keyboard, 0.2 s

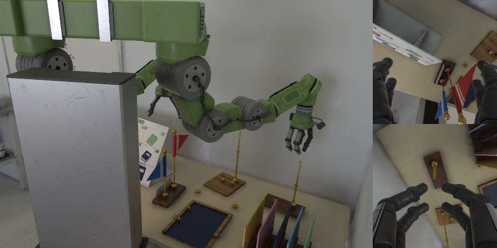R 453 521 1091, -1 100 -1, -80 -1 -60, 20, tips 18 -18 146, 18 18 147, -18 18 147, -18 -18 146. L -90 482 1362, 0 100 0, 98 0 -17, 126, tips 18 74 147, 18 -74 147, -18 -74 147, -18 74 147. Base. Camera 815, 1 36 93, 100 -2 0

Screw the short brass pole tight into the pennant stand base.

R> d1 f5 s1
